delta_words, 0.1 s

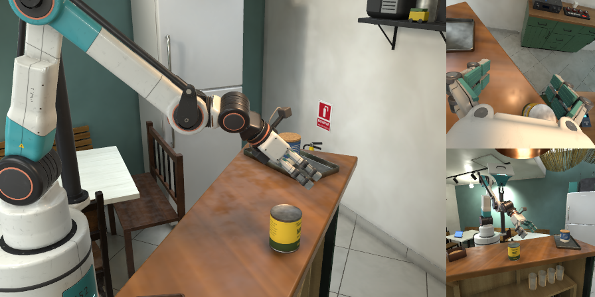R 198 442 951, 69 69 22, 29 1 -96, 120. Camera 594, 0 37 93, 100 0 0

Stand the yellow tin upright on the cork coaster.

R left 27 near 44 tipnear 1 cw 4
